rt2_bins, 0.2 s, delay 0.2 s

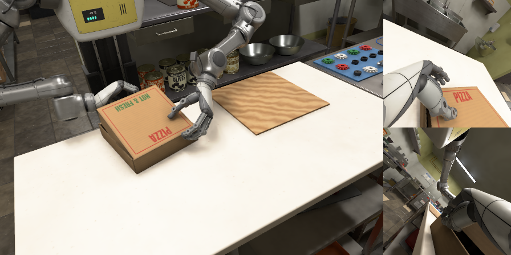R 321 -4 64, 18 75 -63, -11 66 75, 0, tips 18 47 133, 25 58 135, 6 54 134, -11 52 130. L 549 48 78, -7 -87 -48, -95 -9 30, 69, tips 11 -5 133, 25 -90 135, 6 -90 136, -11 -90 131. Base. Camera 1192 -209 579, -73 34 -60, 47 88 -8

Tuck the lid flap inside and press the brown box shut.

0 128 128 128 128 128 128 255 128 128 128 128 128 128 128 128 128 128 128 128 128 128 128 128 128 128 94 129 125 128 128 128 128 128 128 128 128 128 128 128 128 128
